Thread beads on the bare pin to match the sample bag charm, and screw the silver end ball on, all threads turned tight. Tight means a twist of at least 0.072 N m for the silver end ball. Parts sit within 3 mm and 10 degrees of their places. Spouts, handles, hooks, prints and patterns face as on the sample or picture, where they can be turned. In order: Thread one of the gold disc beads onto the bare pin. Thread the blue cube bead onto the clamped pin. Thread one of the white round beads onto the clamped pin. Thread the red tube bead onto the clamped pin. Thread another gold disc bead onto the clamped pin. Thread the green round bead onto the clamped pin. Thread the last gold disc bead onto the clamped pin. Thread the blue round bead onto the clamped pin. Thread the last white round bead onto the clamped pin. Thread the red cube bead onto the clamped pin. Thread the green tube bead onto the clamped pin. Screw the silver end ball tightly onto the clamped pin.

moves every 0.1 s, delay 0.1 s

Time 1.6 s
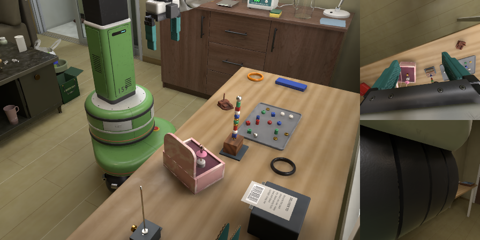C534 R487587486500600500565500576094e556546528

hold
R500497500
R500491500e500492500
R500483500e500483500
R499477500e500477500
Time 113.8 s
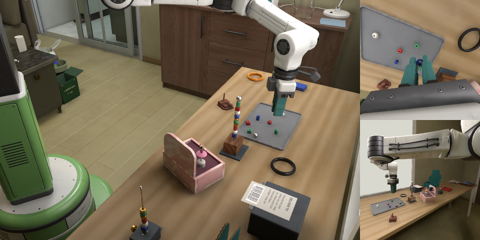C534 R576636463500600500499500400015e540559533

R468477457
R467478458
R467478458
R465479458
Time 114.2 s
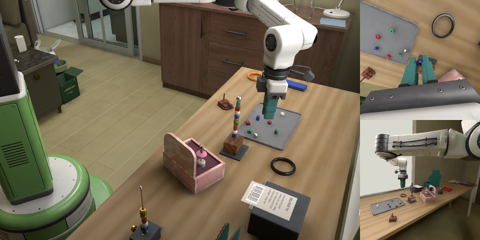C534 R563627445500600500499500400015e541554522

R464479459e500487467
R464479459e498484465
R463480460e496485464
R461483461
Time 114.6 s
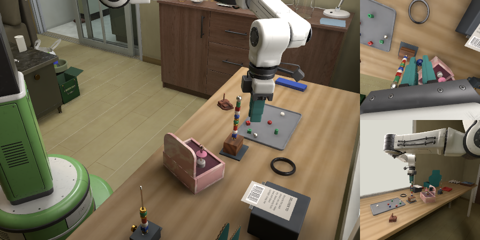C534 R546618426500600500499500400015e540549507

R460481461
R460485460e492493462
R460487461e489491458
R459488461
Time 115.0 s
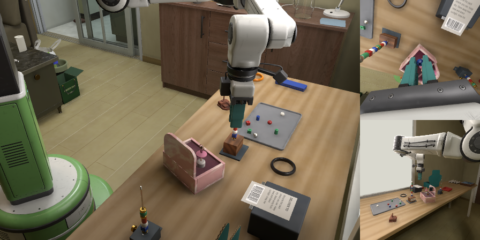C534 R531611411500600500499500400015e537545491

R459491461
R459490460e481496457
R458492460e478496457
R458493460e475499456
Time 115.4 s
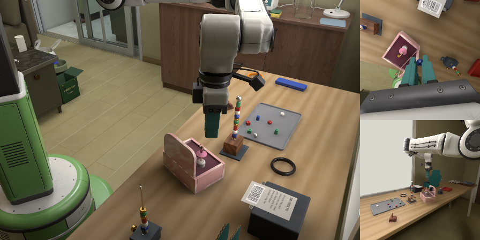C534 R514607394500600500499500400015e529544473

R458495461e473501458
R458496461e470500459
R458497461e466500459
R458499461e463503460
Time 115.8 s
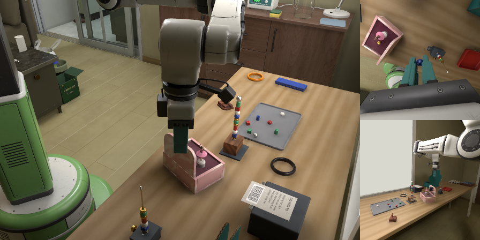C534 R494605376500600500499500400015e516544455

R463505466e465507465
R469510472e469508472
R481514482
R491513492
